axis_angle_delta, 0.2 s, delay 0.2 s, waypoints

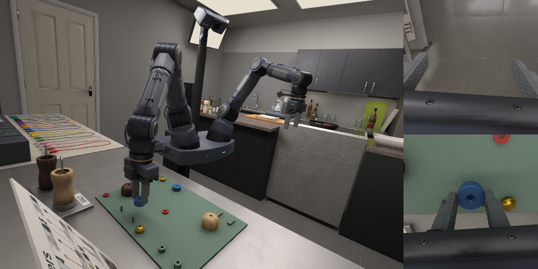R 341 -561 930, 0 0 -100, 99 12 0, 35. L 483 167 1139, 0 0 -100, 0 100 0, 110. Base. Camera 838 -841 1291, -67 70 -25, 70 70 11

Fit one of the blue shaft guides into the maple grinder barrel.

right position: -5.7 -5.7 6.0; rotation: -0.15 -0.13 -0.98 0.9; gripper: 2.5
left position: 0.0 0.0 0.0; rotation: -0.44 -0.89 -0.10 0.1
base: 0.0 0.0 0.1
